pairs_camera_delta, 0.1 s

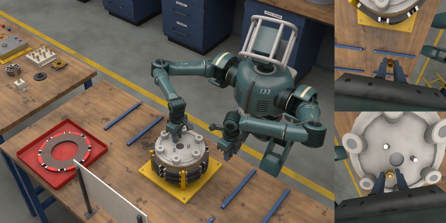R 47 125 1797, 3 73 68, -57 57 -59, 29. L 262 191 1639, 3 74 67, 71 -49 50, 18. Base. Camera 1490, -3 -74 -68

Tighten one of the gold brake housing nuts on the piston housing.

R: position x=+0 y=+0 z=+1 rotation rx=-0.3 ry=-5.2 rz=-4.8 | L: position x=+0 y=+0 z=+0 grip=-18
